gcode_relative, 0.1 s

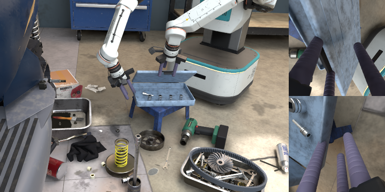R 654 -164 144, -33 33 -88, 93 29 -23, 40. L 559 -18 289, -25 -24 -94, -67 -66 35, 65. Camera 1700 626 862, -73 -48 -48, -59 81 7

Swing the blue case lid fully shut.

T1 G91 G1 X0.0 Y0.1 Z0.0
T2 G91 G1 X8.2 Y7.7 Z-12.3 A-2.3 B2.5 C-0.1 S64.6
